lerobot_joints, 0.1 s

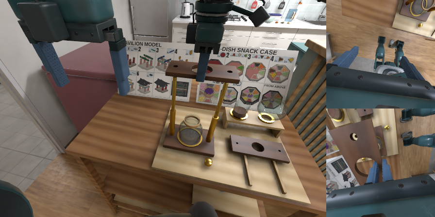R joints 122 8 -99 73 -59 95 154, 465 5 319, 1 0 -100, -100 1 -1, 10. L joints 152 49 -110 118 -43 98 -115, 297 190 366, 0 0 -100, 0 -100 0, 110. Torso joints 383. Base. Camera 112 20 491, 75 18 -64, 23 -97 0
{"right_j1.pos": 121.6, "right_j2.pos": 8.4, "right_j3.pos": -99.0, "right_j4.pos": 73.0, "right_j5.pos": -59.4, "right_j6.pos": 95.2, "right_j7.pos": 154.0, "right_grip.pos": 9, "left_j1.pos": 151.5, "left_j2.pos": 49.1, "left_j3.pos": -109.8, "left_j4.pos": 117.6, "left_j5.pos": -42.9, "left_j6.pos": 98.3, "left_j7.pos": -115.1, "left_grip.pos": 100, "t1.pos": 383.3, "forward.pos": 0.0, "left.pos": 0.0, "turn_left.pos": 0.0}

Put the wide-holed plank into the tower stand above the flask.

{"right_j1.pos": 120.7, "right_j2.pos": 8.8, "right_j3.pos": -99.5, "right_j4.pos": 74.5, "right_j5.pos": -60.1, "right_j6.pos": 93.8, "right_j7.pos": 154.7, "right_grip.pos": 1, "left_j1.pos": 151.5, "left_j2.pos": 49.1, "left_j3.pos": -109.8, "left_j4.pos": 117.6, "left_j5.pos": -42.9, "left_j6.pos": 98.3, "left_j7.pos": -115.1, "left_grip.pos": 100, "t1.pos": 383.4, "forward.pos": 0.0, "left.pos": -0.1, "turn_left.pos": 0.0}
